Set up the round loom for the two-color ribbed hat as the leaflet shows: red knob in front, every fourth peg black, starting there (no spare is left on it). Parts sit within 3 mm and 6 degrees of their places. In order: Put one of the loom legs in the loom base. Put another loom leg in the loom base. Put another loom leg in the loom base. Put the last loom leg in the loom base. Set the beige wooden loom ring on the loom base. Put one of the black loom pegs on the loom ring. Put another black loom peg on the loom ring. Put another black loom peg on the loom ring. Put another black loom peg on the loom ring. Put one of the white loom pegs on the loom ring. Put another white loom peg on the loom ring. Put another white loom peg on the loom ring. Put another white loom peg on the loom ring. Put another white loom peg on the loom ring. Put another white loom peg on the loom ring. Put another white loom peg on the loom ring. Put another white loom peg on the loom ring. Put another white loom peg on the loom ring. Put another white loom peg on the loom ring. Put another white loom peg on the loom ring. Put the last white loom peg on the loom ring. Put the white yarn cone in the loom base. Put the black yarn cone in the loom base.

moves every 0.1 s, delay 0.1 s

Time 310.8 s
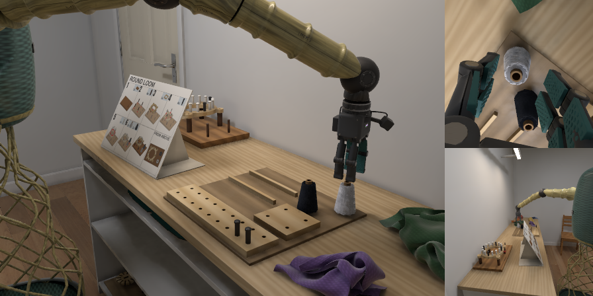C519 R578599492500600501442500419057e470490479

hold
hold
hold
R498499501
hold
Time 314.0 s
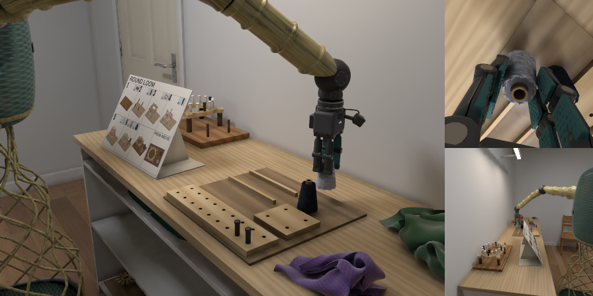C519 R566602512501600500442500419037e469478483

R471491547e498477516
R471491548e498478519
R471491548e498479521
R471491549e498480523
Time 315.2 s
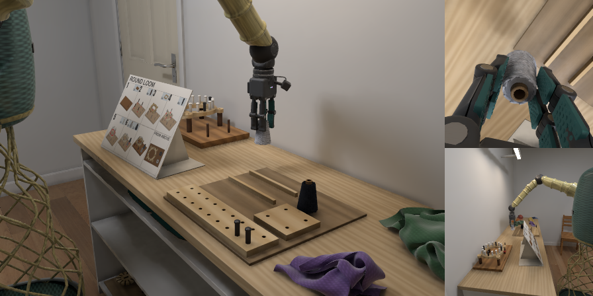C519 R529591574500600499442500419037e465451514

R471491547e493489529
R471491547
R471492546
R471492547e491493531
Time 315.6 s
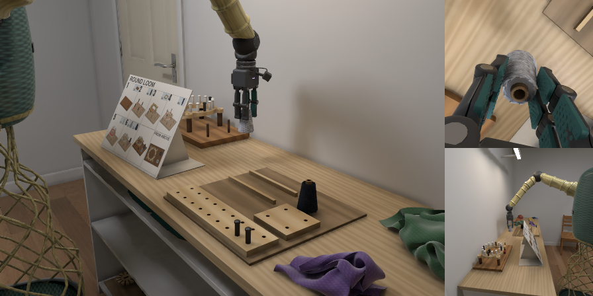C519 R517587594500600499442500419037e461445529

R471491547
R472491546
R472491547
R471491548e488496531
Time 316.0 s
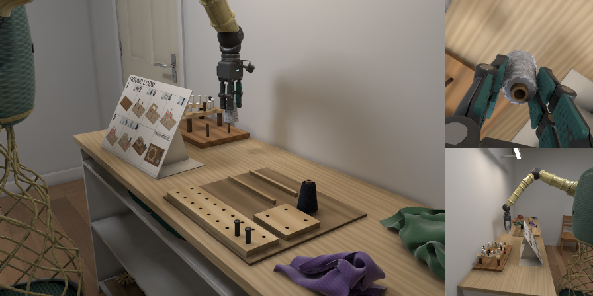C519 R504584615500600499442500419037e457442544

R471492546e489498529
R473494542
R481500532
R488506521
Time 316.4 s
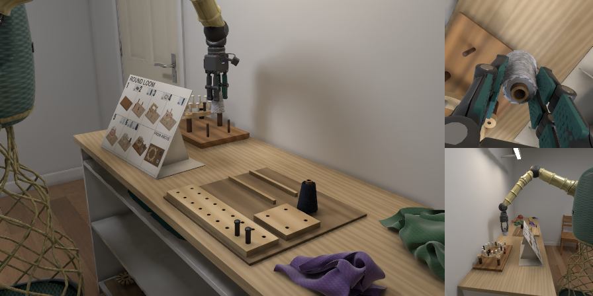C519 R492581635500600499442499419037e451440558

R494506509
hold
hold
hold
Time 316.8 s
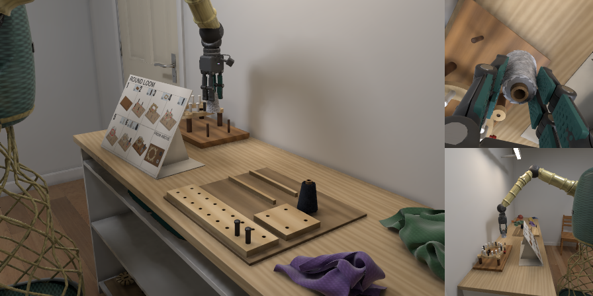C519 R489583640500600500442500419037e450442563

R493506504
R487513507
R485518508
R488519506e501510509
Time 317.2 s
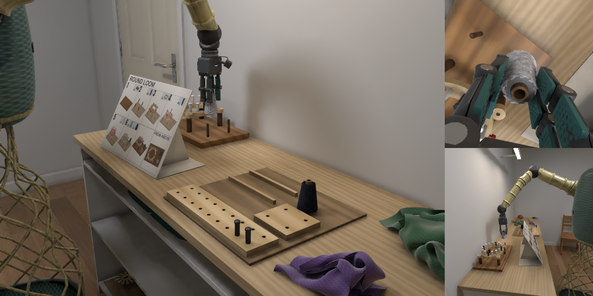C519 R486586642500600499442500419037e449442566

R493518502
R499516500501500500500
R500513500
R499512501
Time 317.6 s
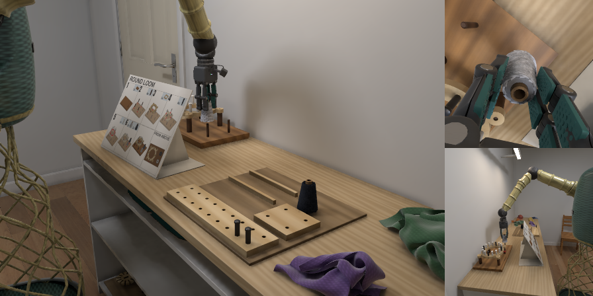C519 R483593643500600500442500419037e450447569

R499515501
R499520500
R499523500
R500522500
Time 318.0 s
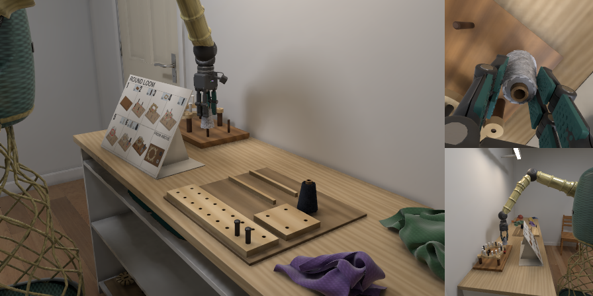C519 R483600644500600500442500419037e451451572

R499516500e505513501
R499509500e504509500
R499504500
hold
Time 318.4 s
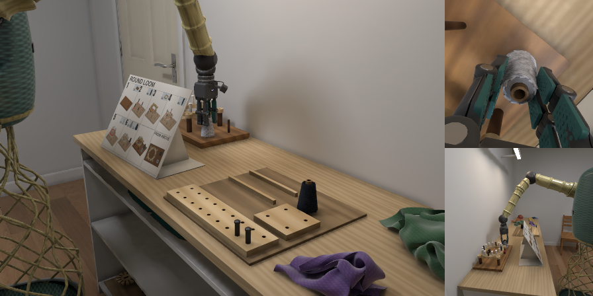C519 R483608644500600500442500419037e452457574

hold
R500500500
hold
hold
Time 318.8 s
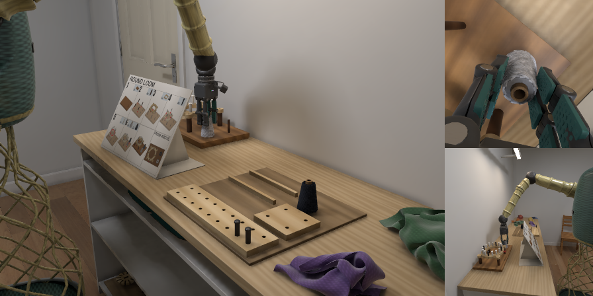C519 R483608644500600500442500419037e452457573

hold
hold
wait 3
R500500500500500500513
hold
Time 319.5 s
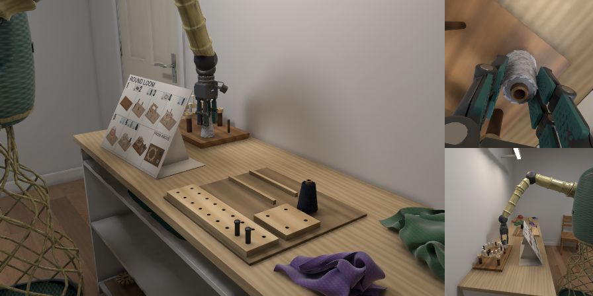C519 R483608644500600500442500419038e452457573

hold
hold
R500497500
R499490500
R499483500
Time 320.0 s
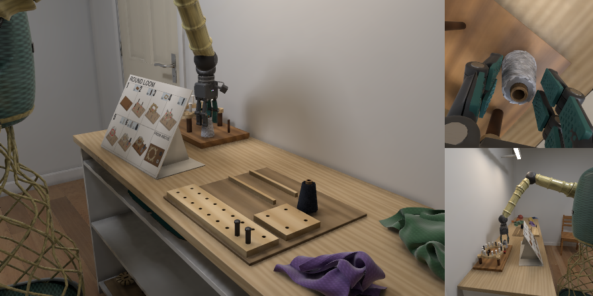C519 R483608644500600500442500419050e452457573

R499478500
R501476497
R507474487e501482481
R512477475500500500508e505483472
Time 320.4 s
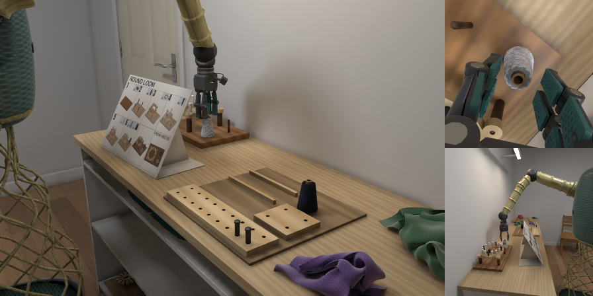C519 R483599643500600500442500419050e450450571

R519487462e509488467
R522498453e512494465
R524501451e513497464
R523502451e512498464
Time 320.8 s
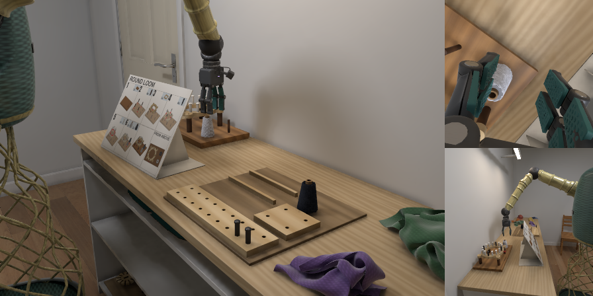C519 R490593628501600501442501419058e454444557

R523501452e512499463
R523501451e511500463
R524501451e509501463
R524501452e508502464
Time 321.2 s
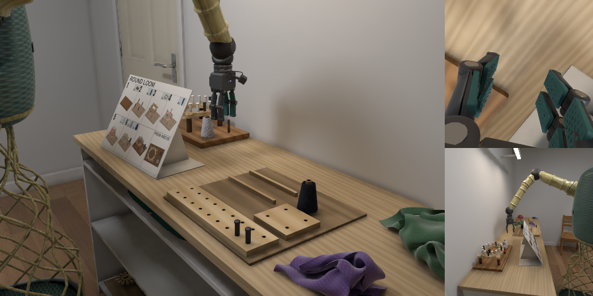C519 R501593606500600501442501419058e459443540

R524501452e507503463
R523501452e506503463
R523501451e505504463
R524500452e504505463
